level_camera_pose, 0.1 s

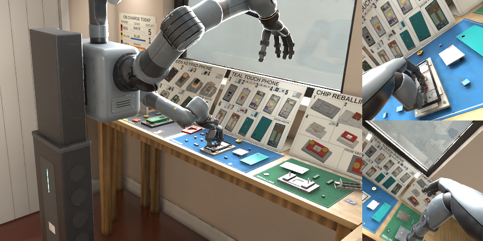R 316 229 1397, 0 100 1, 73 -1 68, 96, tips 17 -13 122, 29 106 123, 6 107 125, -18 107 121. L 156 652 1602, 1 100 0, -62 1 -79, 0, tips 17 -39 107, 24 -50 109, 6 -44 69, -13 -41 62. Base. Camera 667, 1 32 95, 100 -3 0
R579557599500600501573499568096t500500500i500500500m500500500r500500500 L539663650501600500438501421000t500500500i500500500m500500500r500500500 B500500500

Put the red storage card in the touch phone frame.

L539663650501600500438501421001t501503500i501495500m500500503r500500502
